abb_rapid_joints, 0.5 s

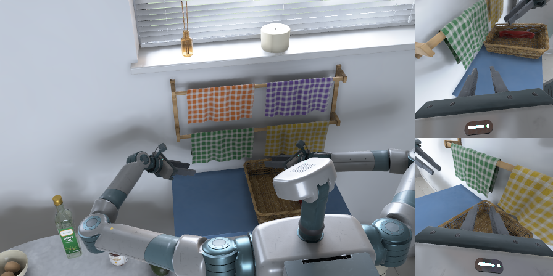R joints 87 43 -97 117 29 -37 66, 704 -43 168, 68 59 -44, 65 -76 -1, 35. L joints 72 63 -69 93 118 -50 -48, 704 297 169, 40 -72 -56, -89 -46 -4, 37. Torso joints 614. Base. Camera -752 311 1364, 81 -5 -58, -10 -99 -5
T_ROB_R: MoveAbsJ [87.3,43.1,-97.0,117.0,29.3,-37.1,65.5], vmax, fine, tool0;
T_ROB_R: g_MoveTo 35.4;
T_ROB_L: MoveAbsJ [71.6,63.3,-68.5,92.7,118.2,-50.2,-48.4], vmax, fine, tool0;
T_ROB_L: g_MoveTo 37.2;
Set_torso [613.6];
Set_base [0.0,0.0,0.0];

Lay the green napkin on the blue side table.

T_ROB_R: MoveAbsJ [81.3,40.1,-94.6,104.7,23.3,-20.4,62.0], vmax, fine, tool0;
T_ROB_L: MoveAbsJ [58.8,62.1,-61.1,88.0,131.7,-33.6,-60.9], vmax, fine, tool0;
